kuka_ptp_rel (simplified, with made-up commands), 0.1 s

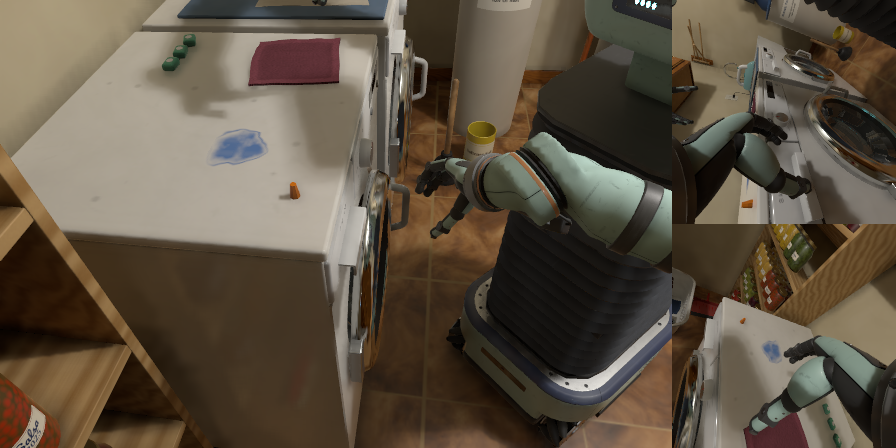R joints 37 132 -18 135 111 -51 64, 413 -324 1041, 0 0 -100, 100 0 0, 81, tips 13 -10 103, 18 89 104, 3 90 105. L joints 64 33 -55 97 103 -60 -54, 476 -62 833, 35 -35 -87, 52 84 -13, 60, tips 13 -3 104, 17 -75 105, 3 -76 105. Torso joints 187. Camera 833 264 1307, -36 -59 -72, -81 58 -7

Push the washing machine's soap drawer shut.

END
